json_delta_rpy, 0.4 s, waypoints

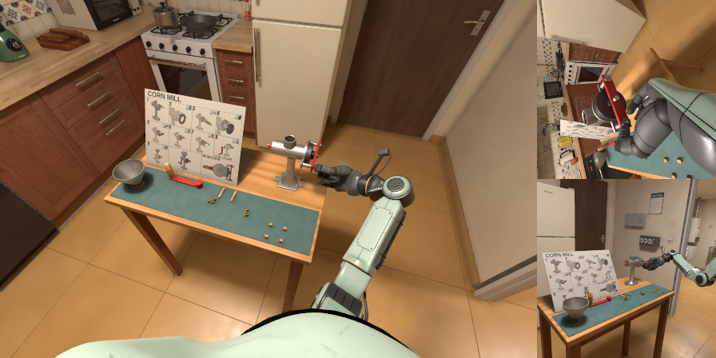R 647 206 162, -26 96 6, 60 22 -77, 15, tips 22 32 129, 23 80 131, 8 53 89, -13 48 80. Base. Head 31 49. Camera 97 41 739, 56 34 -75, 52 -85 0

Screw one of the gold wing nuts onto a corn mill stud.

{"arm": {"position": {"x": 2.3, "y": -22.2, "z": -0.9}, "grip": 0.14, "thumb": {"thumb_x": 0.0, "thumb_y": 0.4, "thumb_z": -0.5}, "index": {"index_x": 0.0, "index_y": -2.1, "index_z": -0.5}, "middle": {"middle_x": 0.0, "middle_y": 0.1, "middle_z": -0.4}, "ring": {"ring_x": -0.3, "ring_y": 0.7, "ring_z": -0.4}}, "head": {"pan": -0.1, "tilt": 0.0}}
